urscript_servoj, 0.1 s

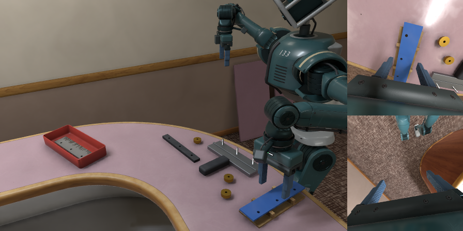R joints 128 52 -94 126 -56 97 -104, 304 -178 177, 0 0 -100, 0 100 0, 110. L joints 82 97 -71 94 -90 101 28, 323 578 67, -2 3 -100, 51 -86 -3, 63. Torso joints 472. Base. Camera 584 1175 590, -2 -89 -45, -100 5 -5
servoj([2.2291, 0.9071, -1.6398, 2.2026, -0.9759, 1.6919, -1.8224]) # right
rq_move(0) # right
servoj([1.4239, 1.6939, -1.2468, 1.6446, -1.5687, 1.7610, 0.4813]) # left
rq_move(109) # left
set_torso([0.472])
set_base([0.000, 0.000, 0.0000])

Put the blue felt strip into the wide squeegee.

servoj([1.4120, 1.7048, -1.2594, 1.6602, -1.5648, 1.7362, 0.4958]) # left
